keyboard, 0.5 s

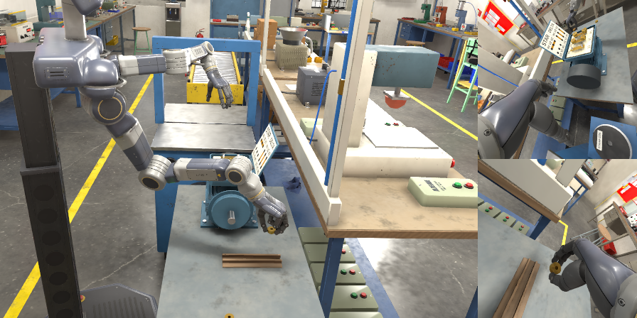R 141 740 1076, 0 100 0, 100 0 -7, 19, tips 15 30 124, 24 64 125, 7 64 125, -10 43 56, -22 42 51. L -74 539 1747, 0 100 0, -67 0 74, 96, tips 15 12 123, 21 -106 124, 4 -106 125, -13 -107 122, -28 -104 102. Base. Camera 1631, 2 42 91, 100 -5 0

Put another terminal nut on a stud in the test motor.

R> a47 r65 w87 q22 x14
